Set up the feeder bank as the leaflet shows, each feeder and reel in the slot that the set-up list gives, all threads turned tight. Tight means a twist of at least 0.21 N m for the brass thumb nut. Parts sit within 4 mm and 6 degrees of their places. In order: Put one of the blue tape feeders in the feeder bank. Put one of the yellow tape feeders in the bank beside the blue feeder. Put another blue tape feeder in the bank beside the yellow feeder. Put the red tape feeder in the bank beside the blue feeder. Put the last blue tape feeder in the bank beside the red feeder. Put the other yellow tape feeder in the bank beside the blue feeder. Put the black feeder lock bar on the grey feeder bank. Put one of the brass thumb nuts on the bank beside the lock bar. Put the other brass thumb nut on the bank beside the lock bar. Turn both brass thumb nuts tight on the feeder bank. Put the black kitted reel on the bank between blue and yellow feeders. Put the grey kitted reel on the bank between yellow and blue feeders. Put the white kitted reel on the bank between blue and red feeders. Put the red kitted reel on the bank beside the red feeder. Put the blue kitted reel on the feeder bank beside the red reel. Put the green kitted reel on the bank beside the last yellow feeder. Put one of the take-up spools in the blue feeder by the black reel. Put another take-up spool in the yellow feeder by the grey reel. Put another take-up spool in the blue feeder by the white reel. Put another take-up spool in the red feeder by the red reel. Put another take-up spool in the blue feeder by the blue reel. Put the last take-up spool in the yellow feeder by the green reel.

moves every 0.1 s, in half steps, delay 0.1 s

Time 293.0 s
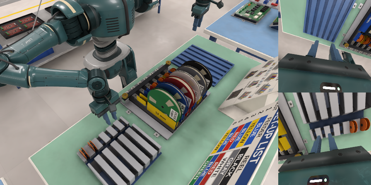C549 R470670353516598486432500427024e388599359 L580638487501600501440501420040e566598558

R427510423
R431510427
R446506442
R463504461
R481502481
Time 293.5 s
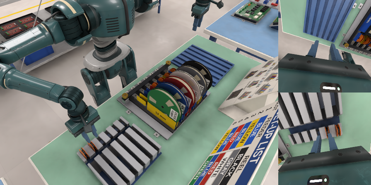C549 R455672336516598486432501427024e376602368 L580638487501600501440501420040e566598558

hold
R500500498
hold
hold
R502516502
R504532502500498500500
